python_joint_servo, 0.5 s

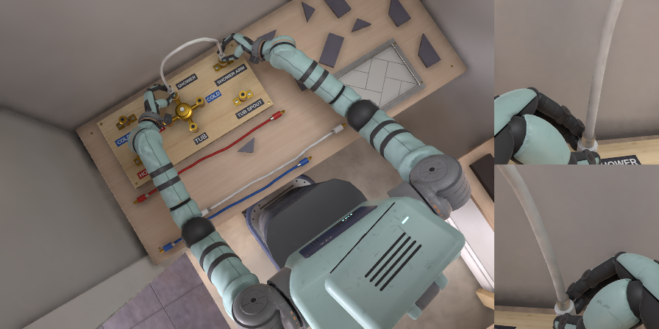R joints 43 15 -15 65 56 -47 56, 658 -75 90, 18 78 -60, 97 -23 0, 11, tips 14 26 104, 19 50 106, 5 50 105. L joints 43 14 -1 62 68 -58 35, 657 126 93, 11 -76 -64, -99 -11 -4, 11, tips 14 -25 104, 18 -49 106, 5 -49 104. Torso joints 315. Base. Camera 259 118 1147, 7 -5 -100, -58 -82 0
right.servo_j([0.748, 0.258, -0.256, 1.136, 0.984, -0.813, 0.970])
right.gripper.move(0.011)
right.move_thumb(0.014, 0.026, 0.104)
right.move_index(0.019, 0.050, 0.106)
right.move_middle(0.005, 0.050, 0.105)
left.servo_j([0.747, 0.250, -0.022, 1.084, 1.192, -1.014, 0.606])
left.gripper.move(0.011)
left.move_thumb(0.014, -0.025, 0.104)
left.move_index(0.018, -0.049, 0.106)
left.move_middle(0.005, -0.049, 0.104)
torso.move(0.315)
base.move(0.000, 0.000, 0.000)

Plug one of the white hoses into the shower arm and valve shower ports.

right.servo_j([0.732, 0.243, -0.276, 1.079, 0.974, -0.684, 0.850])
right.gripper.move(0.000)
right.move_thumb(0.018, 0.062, 0.084)
right.move_index(0.016, 0.022, 0.091)
right.move_middle(0.004, 0.036, 0.098)
left.servo_j([0.732, 0.232, -0.020, 1.032, 1.198, -0.925, 0.475])
left.gripper.move(0.000)
left.move_thumb(0.017, -0.062, 0.084)
left.move_index(0.017, -0.023, 0.092)
left.move_middle(0.004, -0.035, 0.097)
